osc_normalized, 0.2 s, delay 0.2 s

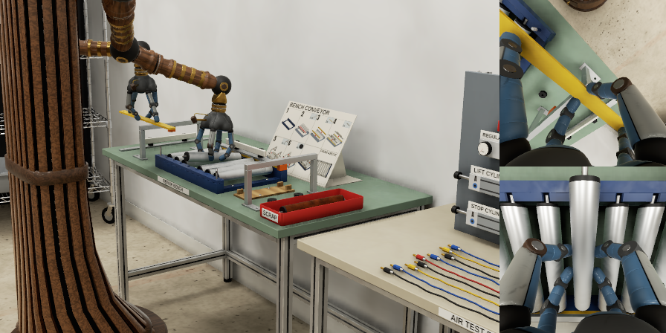R 583 39 878, -14 0 -99, 70 71 -10, 51, tips 0 -36 178, 35 4 177, 3 35 177, -33 -3 177. L 465 426 992, 0 0 -100, -100 1 0, 23, tips 0 23 178, 131 0 169, 1 -19 178, -130 -1 170. Base. Camera -933 -2466 1568, 54 80 -24, 83 -56 0

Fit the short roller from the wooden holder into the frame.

[0.002, 0.003, -0.002, 0.000, 0.000, 0.000, 0.63, 0.000, 0.000, 0.000, 0.000, 0.000, 0.000, 0.000, 0.000, 0.000, 0.000, 0.000, 0.000, 0.000, 0.000, 0.000, 0.000, 0.000, 0.000, 0.92, 0.000, 0.000, 0.000, 0.000, 0.000, 0.000, 0.000, 0.000, 0.000, 0.000, 0.000, 0.000, 0.000, 0.000, 0.000]
